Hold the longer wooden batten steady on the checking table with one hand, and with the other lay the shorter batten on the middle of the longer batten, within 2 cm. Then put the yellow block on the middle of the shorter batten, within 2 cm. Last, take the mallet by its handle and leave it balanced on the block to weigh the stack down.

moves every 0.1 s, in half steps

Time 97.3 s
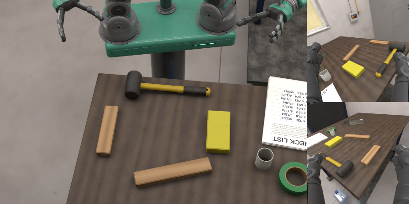C554 R429807551552529419415507448126t500425646i512574647m488574647e433748638 L579807542424507436441532574126t500575645i512426647m488426647e625775644

Lt500499500i500501500m500501500
R503506490504500502500t500506500i500494500m500494500 L494504490502500496500t500494500i500506500m500506500
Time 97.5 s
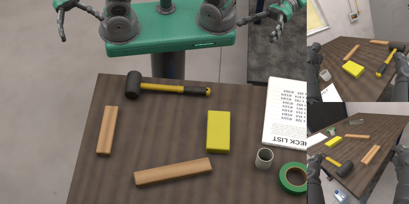C554 R429807551552529420415507448126t500425646i512574647m488574647e433748638 L579807542424507436441532574126t500574646i512427647m488427647e625775644

R508514475507502504500t500512500i500489500m500489500 L486510475506498492500t500488500i500512500m500512500
R512524459513504509500i500489500m500489500 L477518457514496487500t500488500i500512500m500512500
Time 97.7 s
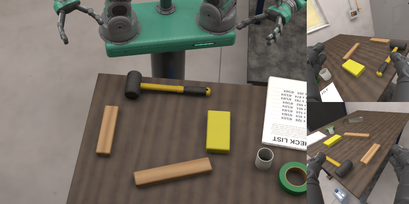C554 R430809547551533420414507449115t500433646i512565647m488565647e433748637 L577808539424512436442532575115t500567646i512435647m488435647e624774642

R515532449522510514500t500510499i500490499m500490499e541486456 L470526440521496482500t500490500i500511500m500511500
R517532446526512516500t500507500i500489500m500489500e560482445 L470528437523496478500t500493500i500511500m500511500
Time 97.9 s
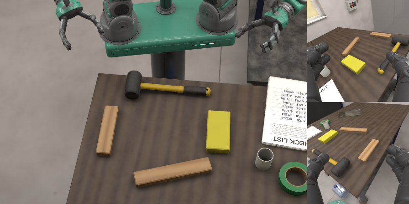C554 R432813542546542422412507452103t500439646i512560647m488560647e436747633 L574811532426522437443529577103t500561646i512441647m488441647e621769635

R516530452524514515500t500506500i500489500m500489500e561486453 L473524443523496478500t500495500i500511500m500511500
R514528455522514514500t500505500i500488500m500488500e553490462 L477520445521496477500t500495500i500511500m500511500
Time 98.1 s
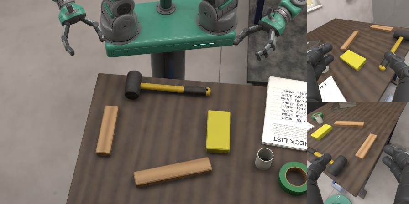C554 R434816537541551424410506456093t500442646i512553647m488553647e442745627 L572814527429533438445528579092t500558646i512448647m488448647e617763628

R514528455522514514500t500506500i500489500m500489500 L476520447520498479500t500494500i500511500m500511500
R512528455522514514500t500507500i500489500m500489500 L473520448520500479500t500493500i500511500m500511500
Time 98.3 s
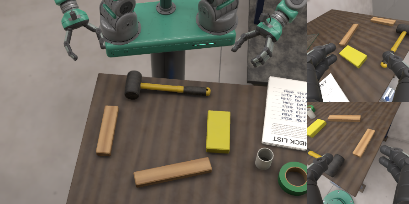C554 R434819534536556426409506460085t500445646i512548647m488548647e446745623 L570816523431541440446527580086t500555646i512452647m488452647e611758620

R514528451521516511500t500508500i500495500m500495500 L474522446520500479500t500492500i500504500m500504500
R515530449522518509500t500509500i500495500m500495500e564504437 L472524441520500479500t500491500i500504500m500504500
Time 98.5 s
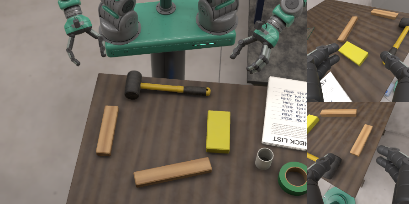C554 R436823527529565430406505466075t500450646i512542647m488542647e451744618 L566819515435553445449524583075t500550646i512458647m488458647e605753611

R517534446524518510500t500509500e573512425 L468528436520500479500t500491500
R519542438526520511500t500501500i500496500m500496500e572520418 L464532425521502477500t500500499i500503500m500503500
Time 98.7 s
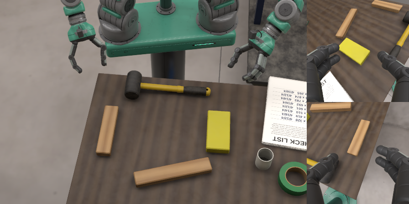C554 R437826523524571433404505471069t500455646i512541647m488541647e458745610 L564821510438560449451522584070t500545646i512459647m488459647e597749601

R522548428526522511500t500510499i500488499m500488499e563524413 L461538414524506476500t500491499i500512499m500512499
R525556416525526508500t500501500i500500499m500500499 L455542405524508476500t500499500i500501500m500501500
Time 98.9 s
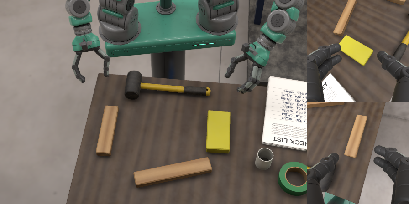C554 R439831516516578439402504479064t500456646i512538647m488538647e465748601 L560825502443569456455518587066t500544645i512462647m488462647e588748588

R525560412521528507500t500506500i500498500m500498500 L453546404521508477500t500493500i500503500m500503500
R525566414520528506500t500499500i500506500m500506500 L453546404516510481500t500500501i500495500m500495500
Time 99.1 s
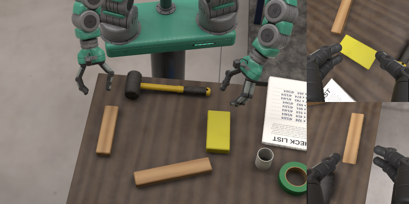C554 R442839504506584446400502492059t500460646i512537646m488537646e472753590 L554831489449579466461514591060t500540646i512464647m488464647e579750573

R526568415516528504500 L456548403514512487500t500499500
R524570423512526502500 L457550405513512493500t500501500
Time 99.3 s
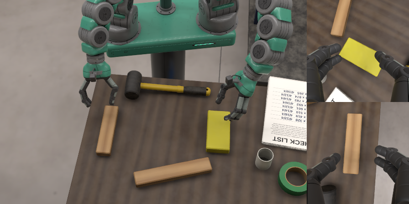C554 R444844498501587450400501499062t500459646i512539646m488539646e479759579 L550835482451582471464511593061t500540646i512462647m488462647e574755560

R522566432506522501500 L461548410511512497500
R515560449500514500500e520546449 L466546417509512500500
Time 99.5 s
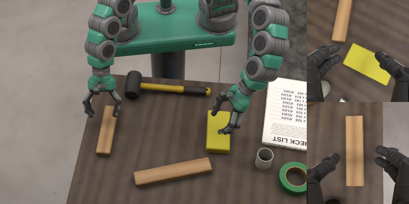C554 R448853489496588453400500509064t500459646i512540646m488540646e483766572 L544842470451585479471506595063t500540646i512461646m488461646e572761548

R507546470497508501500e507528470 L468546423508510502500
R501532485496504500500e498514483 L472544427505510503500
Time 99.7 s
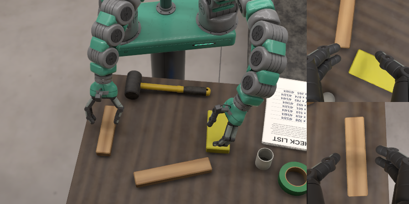C554 R448856487495588452401500510064t500459646i512540646m488540646e484769568 L541845464450585483473504596063t500541646i512461646m488461646e573769537

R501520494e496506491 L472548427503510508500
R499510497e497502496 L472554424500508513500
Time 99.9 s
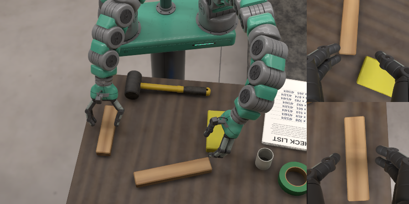C554 R448859486495587451401500511064t500459646i512540646m488540646e484770567 L537851455447584487478501598063t500541646i512460646m488460646e574778528

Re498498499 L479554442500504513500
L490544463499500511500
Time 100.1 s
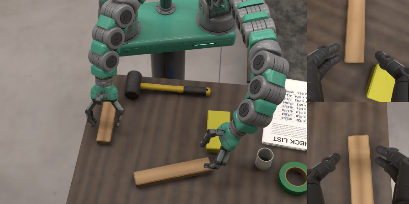C554 R448859486495587451401500511064t500459646i512540646m488540646e483770567 L534856450443582489480500598063t500541646i512460646m488460646e576788521

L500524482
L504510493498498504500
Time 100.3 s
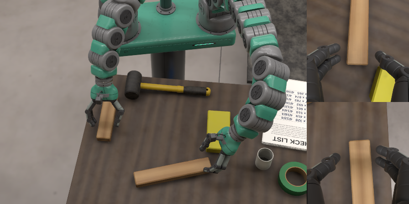C554 R448859486495587451401500511064t500459646i512540646m488540646e483770567 L534859448442581488480500598063t500541646i512460646m488460646e577791519

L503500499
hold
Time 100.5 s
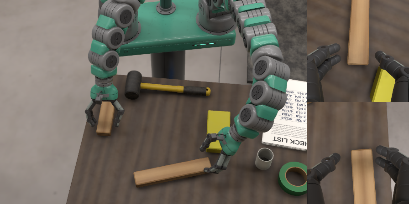C554 R448859486495587451401500511064t500459646i512540646m488540646e483770567 L534859448442580487479500598063t500541646i512460646m488460646e577791519

hold
R501490503
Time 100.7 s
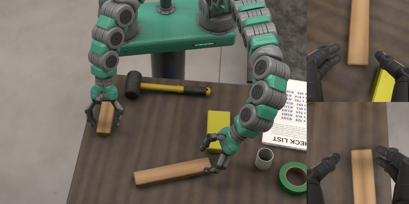C554 R448859486495587451401500511064t500459646i512540646m488540646e483770567 L534859448442580487479500598063t500541646i512460646m488460646e577791519

R500474509
R500466527500498500500
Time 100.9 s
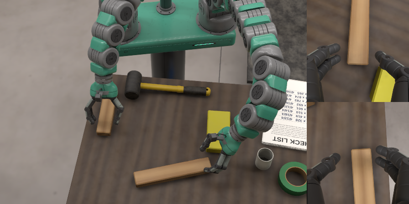C554 R448855487495587451401500511064t500459646i512540646m488540646e484769568 L535859448442580487479500598063t500541646i512460646m488460646e577791519

R499466554
R499486572502498501500
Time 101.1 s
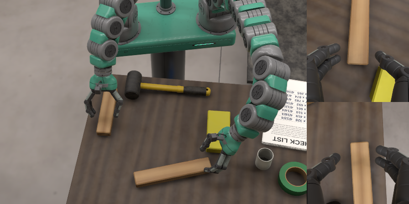C554 R448852494495587451401500510064t500459646i512540646m488540646e484766573 L535859448442580487479500598063t500541646i512460646m488460646e577791519

R500508574502498501500e507492556
R500530556e500498534
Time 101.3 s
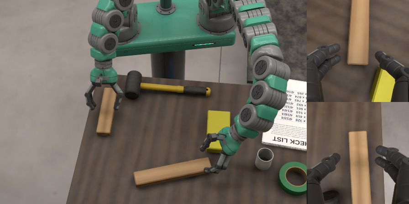C554 R447853499495587451400500510064t500459646i512540646m488540646e485765580 L535859448442580487479500598063t500541646i512460646m488460646e577791519

R501536532e494502511
R500528513e495504497
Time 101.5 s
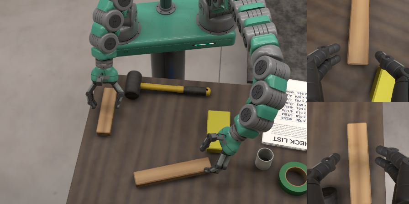C554 R447858504495587451400500509064t500459646i512540646m488540646e484765581 L535859448442580487479500598063t500541646i512460646m488460646e577791519

Re500504496
hold
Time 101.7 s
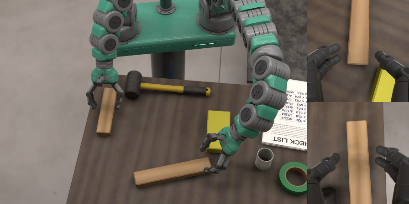C554 R448859504495587451400500509064t500459646i512540646m488540646e484765581 L535859448442580487479500598063t500541646i512460646m488460646e577791519

hold
R500500500500498500500t500501500i500499500m500499500
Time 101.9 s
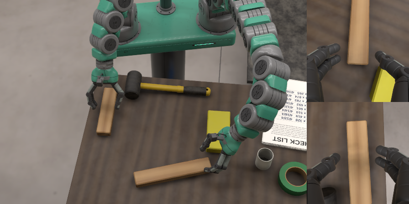C554 R448859504495587451400500509064t500459646i512540646m488540646e484765581 L535859448442580487479500598063t500541646i512460646m488460646e577791519

R501490498500494500500t500506500i500494500m500494500
R503480495499488502500t500512500i500488500m500488500
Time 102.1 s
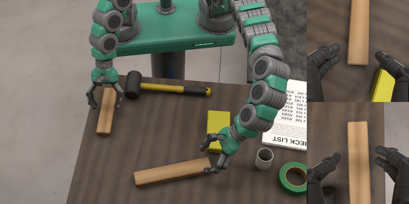C554 R448858504496587451400500508061t500460646i512539646m488539646e483764581 L535859448442580487479500598063t500541646i512460646m488460646e577791519

R503476490498478504500t500512500i500488500m500488500
R501478489497470505500t500512500i500488500m500488500
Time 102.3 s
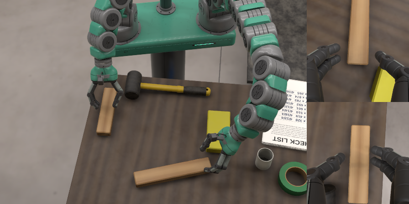C554 R448855502500587450400498497042t500470646i512530646m488530646e482763581 L535859448442580487479500598063t500541646i512460646m488460646e577791519

R502480488497466505500t500512500i500488500m500488500e464478495
R505482487497464505500t500512500i500489500m500489500e463480492
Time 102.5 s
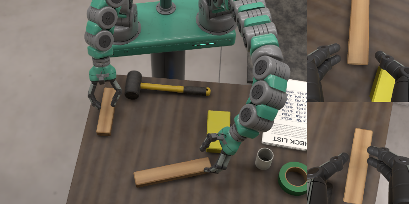C554 R448853501503586450401496488033t500475646i512525646m488525646e478760581 L535859448442580487479500598063t500541646i512460646m488460646e577791519

R507484483495462504500t500508500e456478489
R507484481495462504500t500508498i500495499m500495499 L497498501
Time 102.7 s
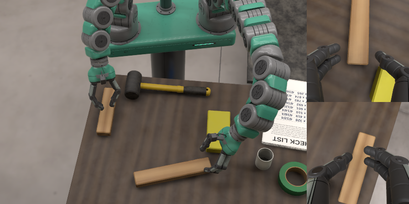C554 R449851500508586450403494475020t500481646i512519646m488519646e474758580 L535859448442580487479500598063t500541646i512460646m488460646e577791519

R507486481495462504500t500502500i500499500m500499500 L489490508
R507486481495462504500t500503499i500498500m500498500 L476480517500496500500
